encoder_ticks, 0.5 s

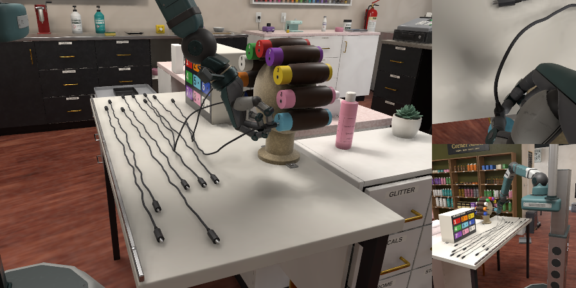R joints 32 65 85 -11 -156, 641 -395 125, 67 -70 -25, 3 36 -93, 2, tips 20 32 108, 19 55 108, 7 45 62. Torso joints 787. Camera 254 -1036 370, 34 87 -36, 93 -36 2
2411,2792,3018,1919,272,2,20,32,108,19,55,108,7,45,62,787

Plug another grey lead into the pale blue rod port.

2412,2790,2994,1978,264,0,21,55,91,25,31,87,7,44,62,787
